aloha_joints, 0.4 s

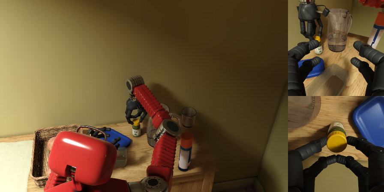R joints 86 29 -61 52 -113 103 103, 683 -315 104, 0 0 -100, -10 100 0, 30, tips 18 -21 146, 18 25 146, -18 5 140, -18 -5 140. L joints 31 -2 -34 118 -141 62 -104, 488 -163 190, 41 -89 -20, -91 -42 0, 62, tips 18 39 146, 18 -39 147, -18 -39 147, -18 39 147. Torso joints 356. Camera -652 -38 1333, 76 -18 -62, -23 -97 0
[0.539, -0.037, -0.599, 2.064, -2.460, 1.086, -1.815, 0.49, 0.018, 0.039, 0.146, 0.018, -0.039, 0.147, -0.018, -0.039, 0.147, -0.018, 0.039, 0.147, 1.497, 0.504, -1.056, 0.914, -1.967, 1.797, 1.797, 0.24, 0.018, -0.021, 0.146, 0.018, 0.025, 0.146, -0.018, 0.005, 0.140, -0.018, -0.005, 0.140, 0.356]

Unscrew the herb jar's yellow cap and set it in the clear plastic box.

[0.538, -0.036, -0.598, 2.066, -2.459, 1.086, -1.815, 0.49, 0.018, 0.040, 0.147, 0.018, -0.039, 0.147, -0.018, -0.039, 0.147, -0.018, 0.039, 0.147, 1.571, 0.458, -1.088, 0.862, -1.978, 1.886, 1.777, 0.12, 0.018, 0.015, 0.126, 0.018, -0.026, 0.115, -0.018, -0.024, 0.119, -0.018, 0.024, 0.119, 0.356]
